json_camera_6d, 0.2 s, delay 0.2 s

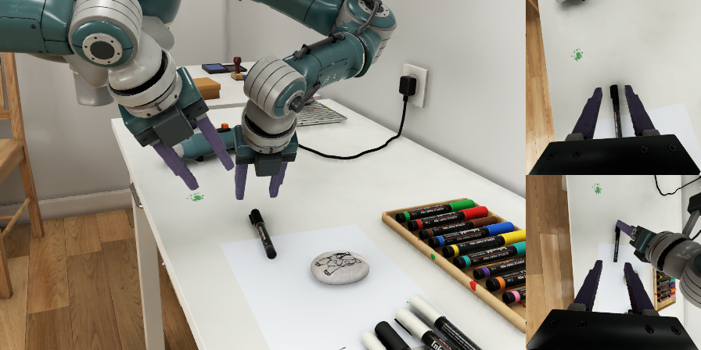R -67 -7 662, 32 55 77, 87 -49 -1, 38. L -9 23 826, -10 55 83, 98 -6 16, 40. Camera 390, 0 -93 -38
{"right": {"position": [-0.067, -0.007, 0.662], "rotation": [-0.373, -0.673, 0.639, 0.871, -0.491, -0.007], "gripper": 0.038}, "left": {"position": [-0.009, 0.023, 0.826], "rotation": [-0.139, -0.831, 0.539, 0.985, -0.060, 0.162], "gripper": 0.040}}

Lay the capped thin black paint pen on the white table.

{"right": {"position": [-0.067, -0.007, 0.662], "rotation": [-0.374, -0.673, 0.639, 0.871, -0.490, -0.007], "gripper": 0.038}, "left": {"position": [-0.006, -0.006, 0.800], "rotation": [-0.138, -0.833, 0.536, 0.985, -0.059, 0.162], "gripper": 0.040}}
